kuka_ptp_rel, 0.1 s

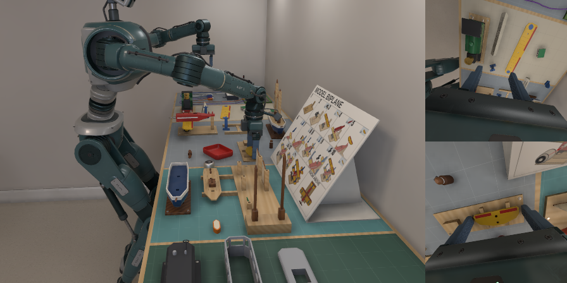R joints 83 37 -108 76 91 -69 39, 527 -241 23, -3 0 -100, -1 -100 0, 106. L joints 84 76 -71 116 94 -102 129, 380 352 235, 0 0 -100, 100 -2 0, 58. Torso joints 385. Base. Camera 309 -1436 500, 6 94 -34, 100 -7 -2

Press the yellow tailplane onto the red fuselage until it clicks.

R: PTP_REL {A1 -0.06, A2 0.18, A3 0.06, A4 0.15, A5 -0.03, A6 0.22, A7 -0.03}
R: GRIP(83.7)
